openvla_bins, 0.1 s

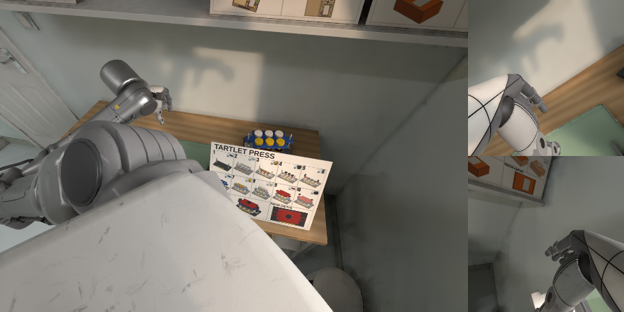R 463 -68 189, 0 61 80, 84 -43 33, 104, tips 9 -10 133, 25 112 135, 7 113 135, -11 113 131. L -252 -153 716, 0 60 80, -14 79 -60, 35, tips 13 -16 134, 17 -86 136, 7 -47 80, -11 -44 71. Base. Head 58 53. Camera 789, 0 -60 -80

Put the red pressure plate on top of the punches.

128 128 128 128 128 128 255 128 128 128 128 128 128 128 128 128 128 128 128 128 128 128 128 128 128 85 128 128 128 128 128 128 128 128 128 128 128 128 136 128 139 128 128
